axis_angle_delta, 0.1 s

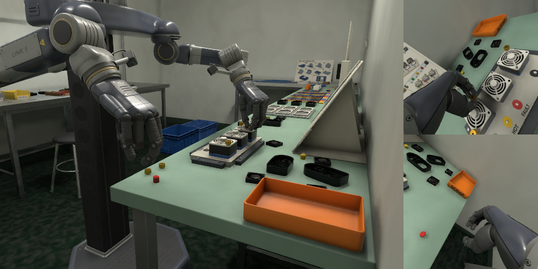R 449 -416 99, 0 0 -100, 100 -1 0, 23, tips 15 28 125, 23 66 126, 6 66 125, -10 40 66, -21 39 59. L 511 32 69, 1 0 -100, -90 43 0, 8, tips 14 -35 123, 23 -58 124, 6 -58 124, -10 -40 61, -21 -39 55. Base. Camera 775 -791 267, -45 85 -26, 88 47 0

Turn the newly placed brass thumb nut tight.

right position: 0.0 0.0 0.0; gripper: 2.3; thumb: 0.0 0.0 0.0; index: 0.0 0.0 0.0; middle: 0.0 0.0 0.0; ring: 0.0 0.0 0.0; little: 0.0 0.0 0.0
left position: 0.0 0.1 0.0; rotation: 0.02 0.03 -1.00 16.2; gripper: 0.0; thumb: 0.2 -1.1 -0.3; index: -0.1 0.4 -0.1; middle: 0.0 0.5 -0.2; ring: 0.0 -0.1 -0.3; little: 0.1 -0.1 -0.2
base: 0.0 0.0 0.0
